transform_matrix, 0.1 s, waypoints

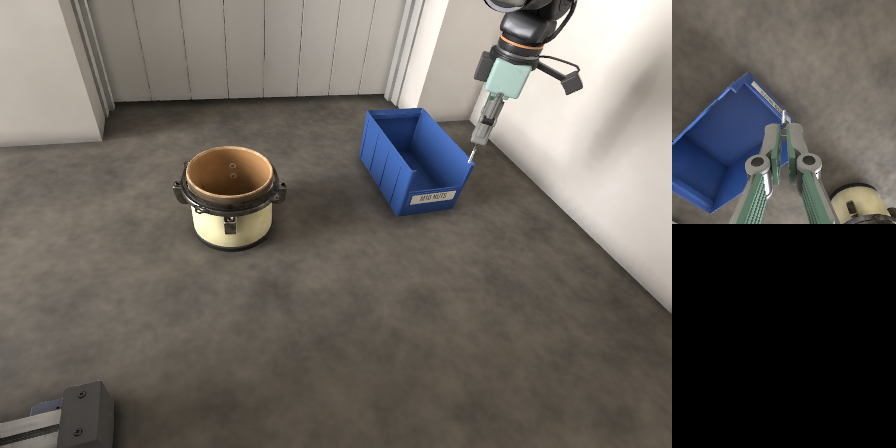R 907 338 227, 0 0 -100, -63 -77 0, 5. Base. Camera 426 -138 555, 32 65 -69, 94 -32 13
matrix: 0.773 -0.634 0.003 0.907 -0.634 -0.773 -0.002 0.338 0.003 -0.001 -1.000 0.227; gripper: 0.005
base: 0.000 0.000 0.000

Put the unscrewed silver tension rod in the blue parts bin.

matrix: 0.766 -0.643 0.004 0.905 -0.643 -0.766 -0.002 0.392 0.004 0.000 -1.000 0.227; gripper: 0.000
